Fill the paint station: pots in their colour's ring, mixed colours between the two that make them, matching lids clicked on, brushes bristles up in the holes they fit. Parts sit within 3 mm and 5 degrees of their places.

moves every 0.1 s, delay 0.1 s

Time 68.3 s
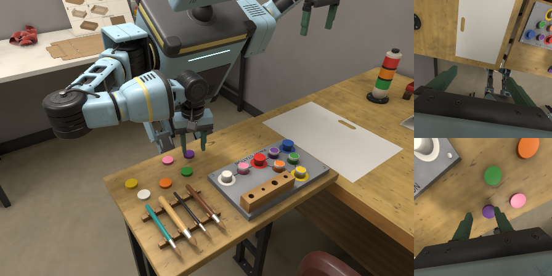C536 R486644430500600500403500476048e417592399 L586575495500600500417500444110e604542567

R495501502
hold
hold
R500506500
R500512500
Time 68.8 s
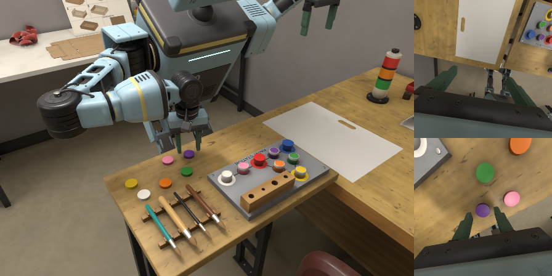C536 R483645430500600500403500476048e414592399 L586575495500600500417500444110e604542567

R500512500
R500509500
hold
hold
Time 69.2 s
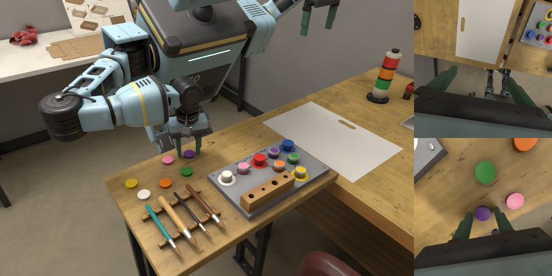C536 R483649430500600500403500476048e414595400 L586575495500600500417500444110e604542567

hold
R500500500500500500460
R500500500500500500460
R500500500500500500460
R500500500500500500466
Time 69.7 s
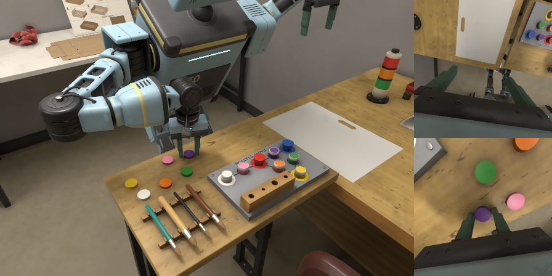C536 R483649430500600500403500476040e414595400 L586575495500600500417500444110e604542567

hold
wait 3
R509490499e509491497
R520480498
R534480497
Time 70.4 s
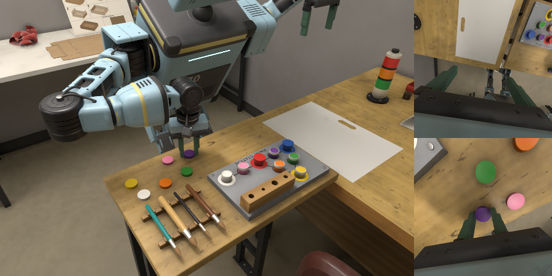C536 R484649430500600500403500476034e415594399 L586575495500600500417500444110e605542567

R545487496
R551490495
R552490496
R552490496
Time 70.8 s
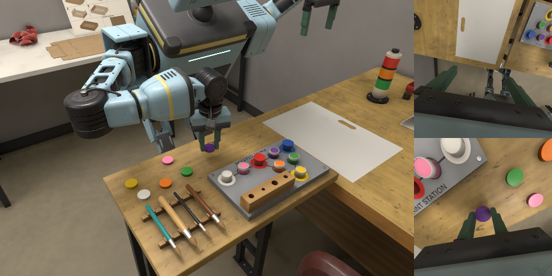C536 R502641428499600500403499476034e433590397 L586575495500600500417500444110e604542567

R551491496e546492506
R551490495
R552490495
R552491495
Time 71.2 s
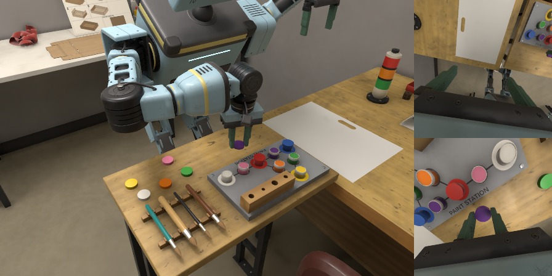C536 R522637427499600501403499476034e454587399 L586575495500600500417500444110e604541567

R549491496
R540492496
R529494497
R515497498
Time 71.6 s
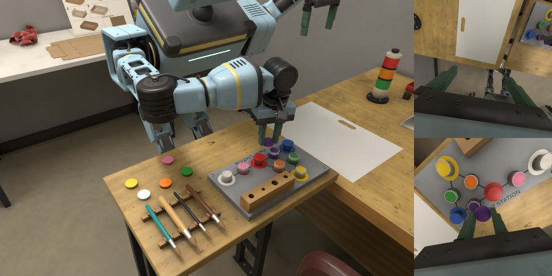C536 R543633425499600501403499476034e471585406 L586575495500600501417500444110e604542567

R505499499
hold
hold
R500509500
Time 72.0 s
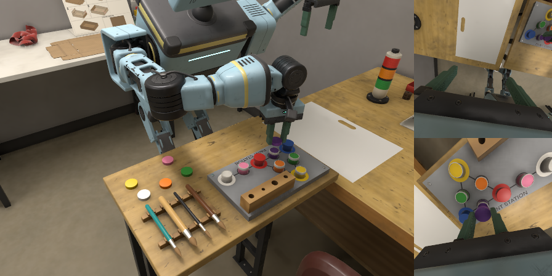C536 R549632424500600500403500476034e475585407 L586575495500600500417500444110e604542567

R500517500
R499518500
R499512500
R500508501
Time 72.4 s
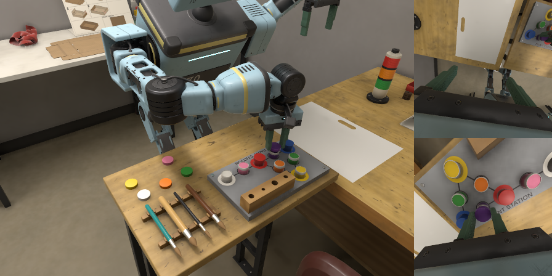C536 R549638424500600500403500476034e474588407 L586575495500600500417500444110e604542567

R500505500
R500504500
hold
R500501500
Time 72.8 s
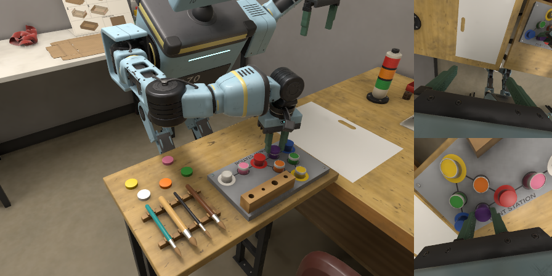C536 R549640424500600500403500476034e474589407 L586575495500600500417500444110e604542567

hold
hold
R500500500500500500510
R500500500500500500509
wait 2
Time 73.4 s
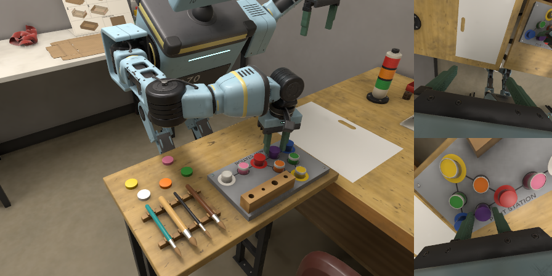C536 R549640424500600500403500476042e474589407 L586575495500600500417500444110e604542567

R500497500
R500492500
R500490500
R501494500
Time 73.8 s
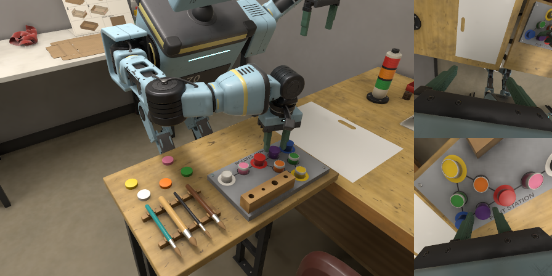C536 R549638424500600500403500476043e474588407 L586575495500600500417500444110e604542567

R501498500
hold
R500500500500500500472
hold
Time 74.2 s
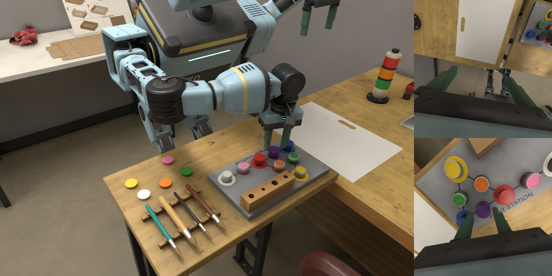C536 R549637424500600500403500476042e475588407 L586575495500600500417500444110e604542567

hold
hold
R500501500
R500506500
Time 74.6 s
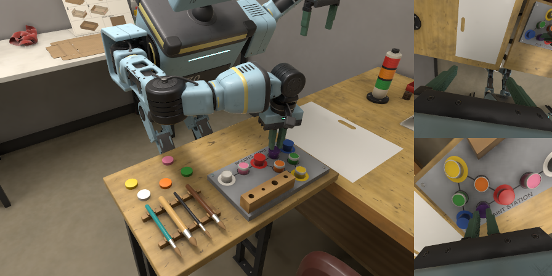C536 R549637424500600500403500476015e475588407 L586575495500600500417500444110e604542567

R499511500
R499512500
R499513500
R500516500
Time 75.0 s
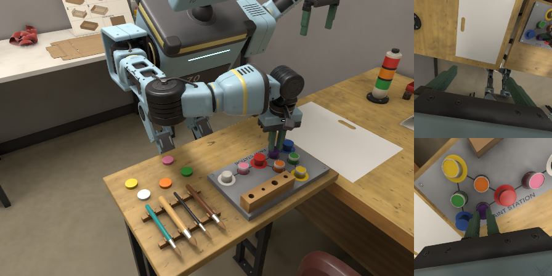C536 R549639424501600500403501476015e474589407 L586575496500600500417500444110e604542567

R499518500
hold
hold
R489502499
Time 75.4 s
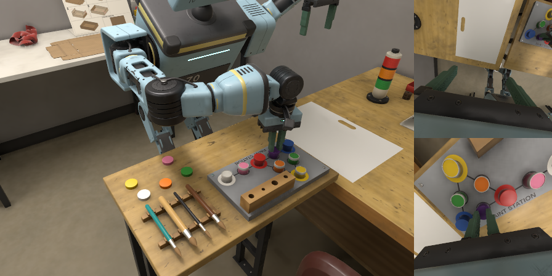C536 R549639424501600499403501476015e474589407 L586575496500600500417500444110e605542567

R477489499501500501533
R461489498
R451496499500500500500e457495483
R446505499
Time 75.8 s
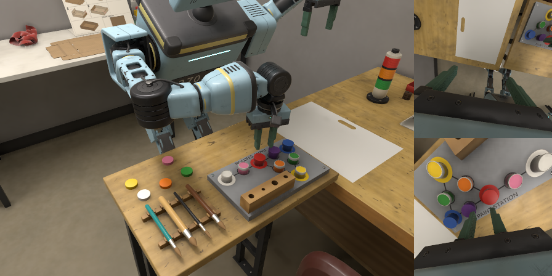C536 R537636424501600500403500476039e466588403 L586575495500600500417500444110e605542567

R446506498
R446506498
R446506499
R445507499
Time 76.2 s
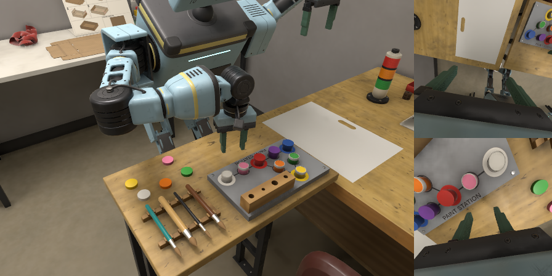C536 R514639424500600500403500476048e445589397 L586575495500600500417500444110e604542567

R445507498
R445507498
R445506498e443500510
R445506498
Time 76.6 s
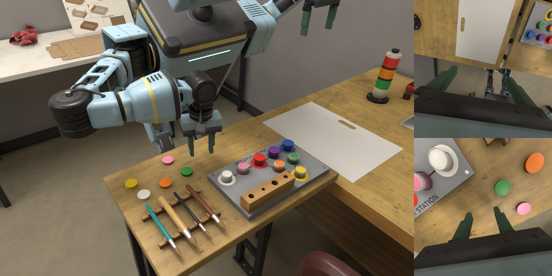C536 R491642423500600500403500476048e421591398 L586575495500600500417500444110e604542567

R447506499
R457505500
R470504499
R484502499
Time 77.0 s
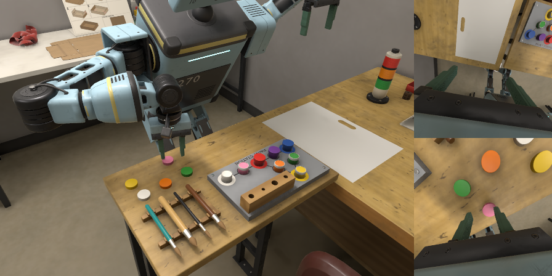C536 R472644423501600500403501476048e397592405 L586575495500600500417500444110e604542567

hold
hold
hold
R500507500
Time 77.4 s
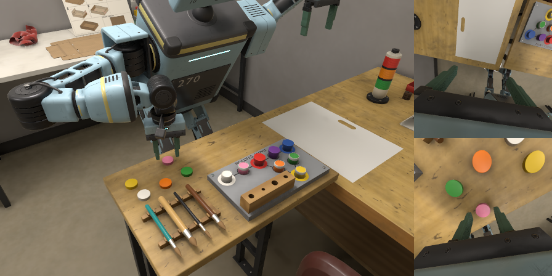C536 R468644423500600500403500476048e393592408 L586575495500600500417500444110e604542567

R500513500
R500512500
R500508500
hold
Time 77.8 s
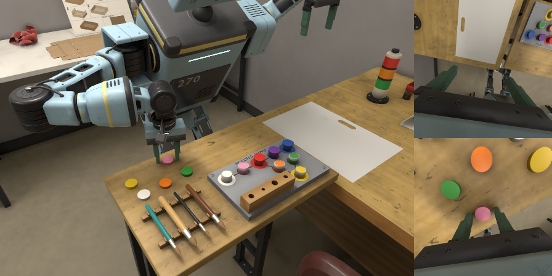C536 R468648423500600500403500476048e393593408 L586575495500600500417500444110e604542567

R500501500
hold
R500500500500500500460
R500500500500500500460
R500500500500500500460
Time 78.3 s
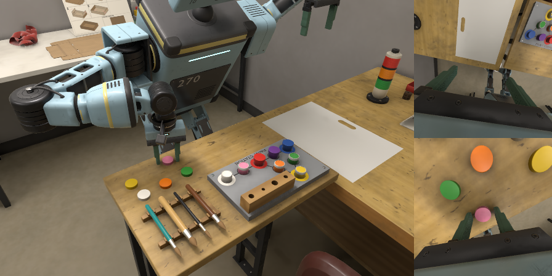C536 R468649423500600500403500476044e393594408 L586575495500600500417500444110e604542567

R500500500500500500490
R500500500500500500490
R500500500500500500490
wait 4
R509489497
R521479494
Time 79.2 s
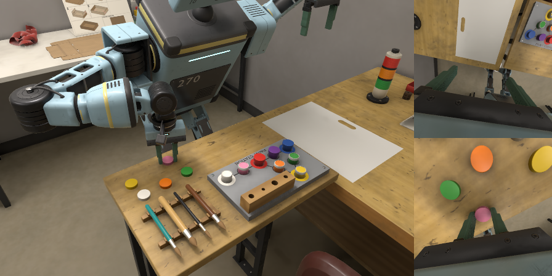C536 R468649423500600500403500476034e393594408 L586575495500600500417500444110e604542567

R537479490e539489482
R548486488
R553488486
R553488486
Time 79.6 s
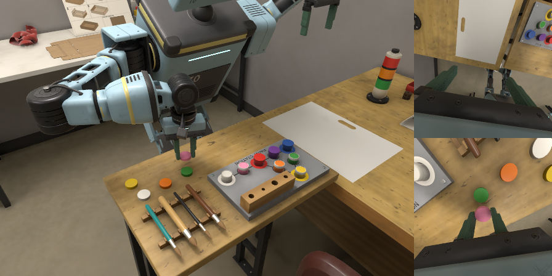C536 R485641418500600500403500476034e408590401 L586575495500600500417500444110e604542567

R553488486
R553488486e551492495
R554488486e550491498
R552489486e549491502
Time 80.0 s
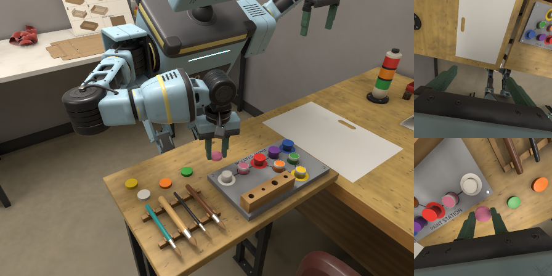C536 R507635412500600501403500476034e430588397 L586575495500600501417500444110e604542567

R542491488e540493504
R530493491e529495504
R515498495
hold
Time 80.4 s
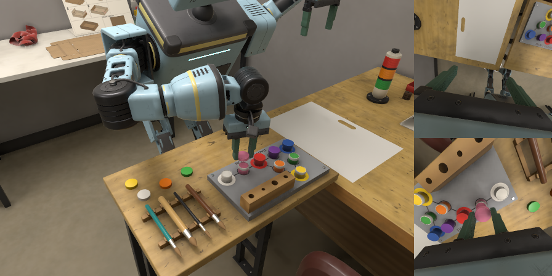C536 R524632408500600500403500476034e448585398 L586575495500600501417500444110e605541567

hold
hold
hold
hold
R499509500
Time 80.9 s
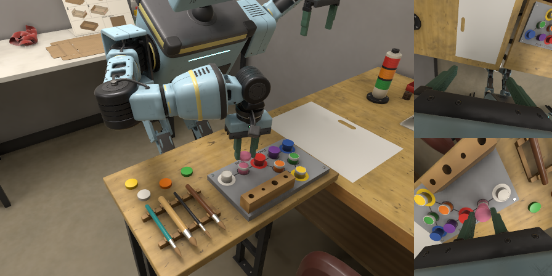C536 R524632407500600500403500476034e448585398 L586575495500600500417500444110e604542567

R499517500
R500517500
R500512500
R500508501
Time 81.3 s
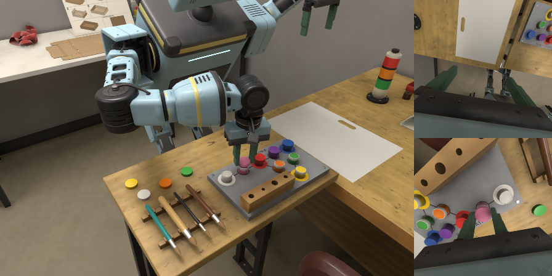C536 R524637407500600500403500476034e448588398 L586575495500600500417500444110e604542567

R500506500
R500504500
hold
hold
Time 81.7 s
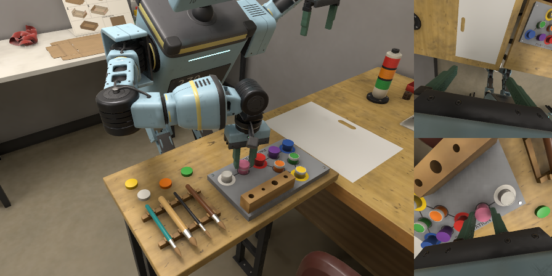C536 R524640408500600500403500476034e448589398 L586575495500600500417500444110e604542567

hold
R500500499500500500510
R500500499500500500509
R500500500
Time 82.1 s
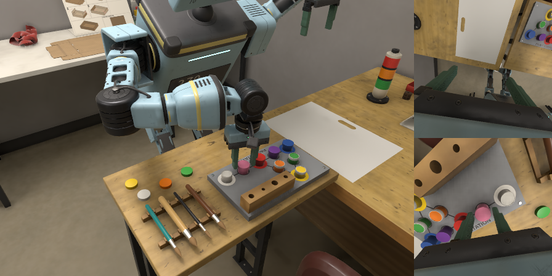C536 R524640407500600500403500476042e448589398 L586575495500600500417500444110e604542567

hold
R500497500
R500492500
R500490500
hold
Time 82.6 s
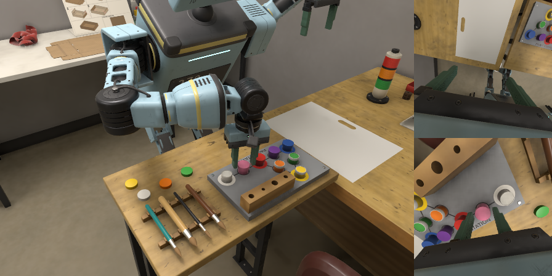C536 R524639407500600500403500476043e448589398 L586575495500600500417500444110e604542567

R500498500
hold
R501500500500500500472
hold
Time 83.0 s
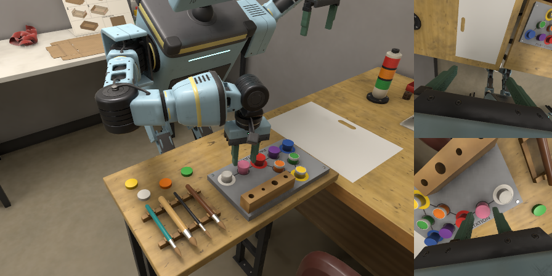C536 R524637407500600500403500476043e448588398 L586575495500600500417500444110e604542567

hold
hold
R499503500
R499508501
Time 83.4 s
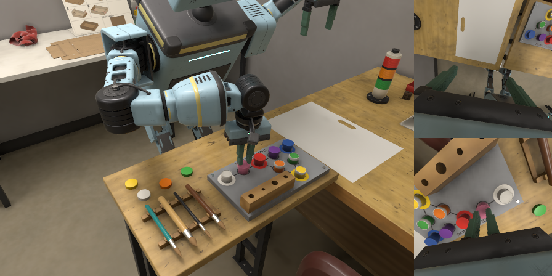C536 R524637407500600500403500476015e448588398 L586575495500600500417500444110e604542567

R500512501
R500512500
R500515500
R500517499
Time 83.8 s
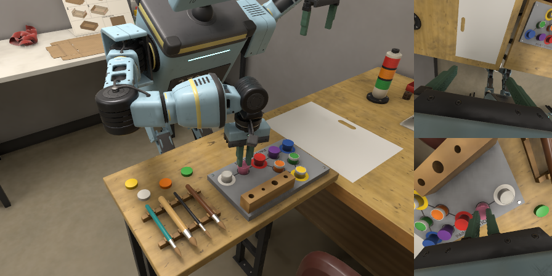C536 R524639408501600500403501476015e448589398 L586575496500600500417500444110e604542567

R500518500
hold
hold
R490502498
R478489496501500501533
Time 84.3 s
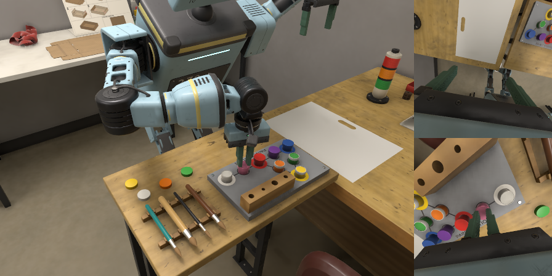C536 R524639408501600499403501476015e448589398 L586575496500600500417500444110e605542567

R461489495
R452496495
R447504494
R448506492e446502504
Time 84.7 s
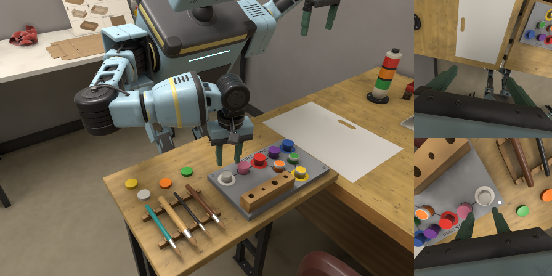C536 R510636406500600500403500476047e434589397 L586575495500600500417500444110e605542567

R448507492e447501508
R447506494500500501500e448503512
R446506494e448503516
R447507493e448502520
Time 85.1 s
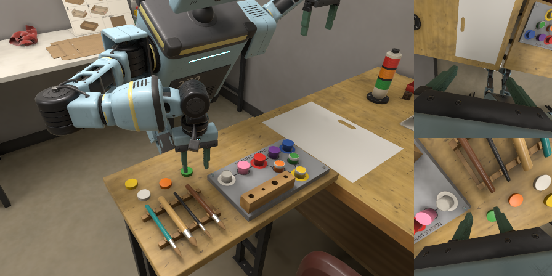C536 R490639403501600500403501476048e411590400 L586575495500600500417500444110e604542567

R447507493e449502524
R448506493e453501527
R446508494e452502532
R449506494
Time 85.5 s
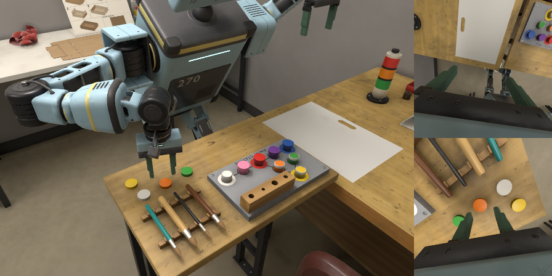C536 R464642400500600500403500476048e389591410 L586575495500600500417500444110e604542567

R458505495
R470504497501500501500
R484502498
hold
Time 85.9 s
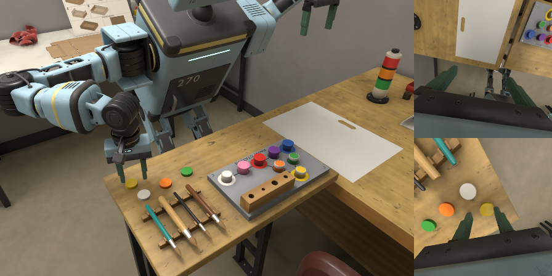C536 R447644398500600500403500476048e374591423 L586575495500600500417500444110e604542567

hold
hold
R501506500
R501512499
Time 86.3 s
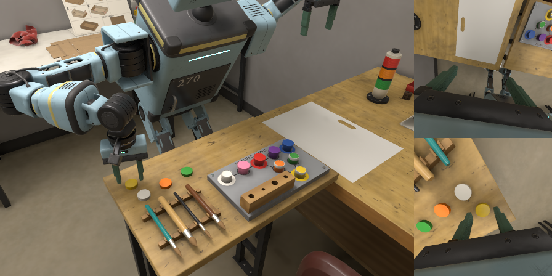C536 R445644398500600500403500476048e373591423 L586575495500600500417500444110e604542567

R500512499
R500508500
hold
hold
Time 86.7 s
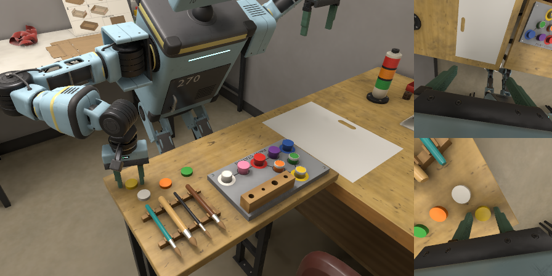C536 R446649398500600500403500476048e374592423 L586575495500600500417500444110e604542567

hold
R500500500500500500460
R500500500500500500460
R500500500500500500460
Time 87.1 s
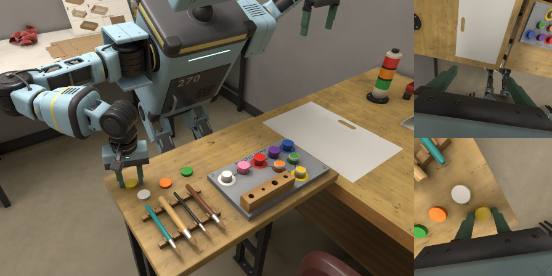C536 R446649398500600500403500476035e374592423 L586575495500600500417500444110e604542567

hold
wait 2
R510490500
R523480500
R539481501
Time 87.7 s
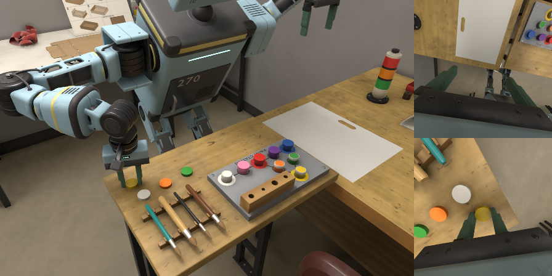C536 R447648398500600500403500476034e374591422 L586575495500600500417500444110e604542567

R550488502
R555492503e549496466
R556492503
R556491502499500499500
